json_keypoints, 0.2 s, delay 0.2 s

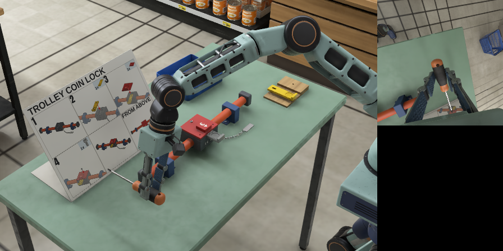R 474 490 1003, 1 26 -97, 1 97 26, 32. Base. Camera -248 1197 2025, 50 -60 -63, -77 -64 -1
{"arm": {"points": [472.0, 458.5, 1119.1, 473.5, 464.5, 996.4, 474.0, 515.1, 1010.2]}, "base": [0.0, 0.0, 0.000]}

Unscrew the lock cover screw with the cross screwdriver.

{"arm": {"points": [445.4, 425.4, 1117.7, 441.0, 481.3, 1009.7, 458.5, 511.4, 1032.5]}}
